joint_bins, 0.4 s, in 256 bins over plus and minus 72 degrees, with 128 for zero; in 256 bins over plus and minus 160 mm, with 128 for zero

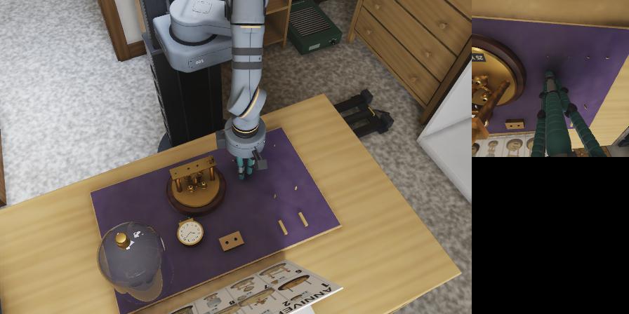R joints -53 78 39 102 -11 44 100, 500 -35 30, 0 0 -100, -69 72 0, 16. Torso joints 729. Base. Camera 1005 -293 975, -49 23 -84, 41 91 0

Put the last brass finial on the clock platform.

135 121 114 127 123 146 99 0 128 128 128 128
